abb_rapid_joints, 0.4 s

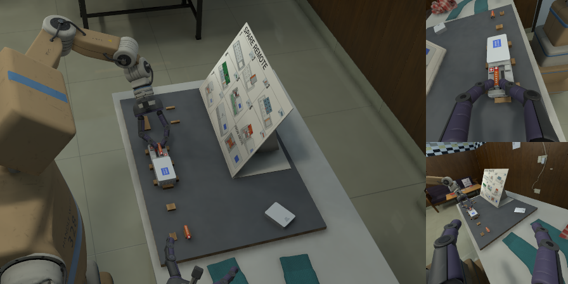R joints 10 68 14 142 -49 10 -167, 358 -195 1061, 49 82 -31, 80 -56 -21, 126, tips 0 -74 146, 0 74 147. L joints 90 75 -108 92 -45 42 111, 373 343 852, 11 -74 -66, -98 1 -18, 6, tips 0 11 146, 0 -12 147. Torso joints 438. Base. Camera 176 -723 2006, 23 65 -73, 96 -28 5
T_ROB_R: MoveAbsJ [10.5,68.0,14.1,141.9,-48.8,9.9,-166.9], vmax, fine, tool0;
T_ROB_R: g_MoveTo 126.1;
T_ROB_R: Set_thumb [0.0,-74.4,146.1];
T_ROB_R: Set_index [0.0,73.6,146.7];
T_ROB_L: MoveAbsJ [90.4,75.1,-107.6,91.9,-45.2,41.8,111.2], vmax, fine, tool0;
T_ROB_L: g_MoveTo 5.7;
T_ROB_L: Set_thumb [0.0,10.6,146.0];
T_ROB_L: Set_index [0.0,-11.7,147.1];
Set_torso [437.7];
Set_base [0.0,0.0,0.0];

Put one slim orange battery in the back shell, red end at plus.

T_ROB_L: MoveAbsJ [90.2,75.1,-107.4,92.5,-44.9,41.3,111.7], vmax, fine, tool0;
T_ROB_L: g_MoveTo 0.0;
T_ROB_L: Set_thumb [0.0,8.8,146.1];
T_ROB_L: Set_index [0.0,-7.6,146.1];
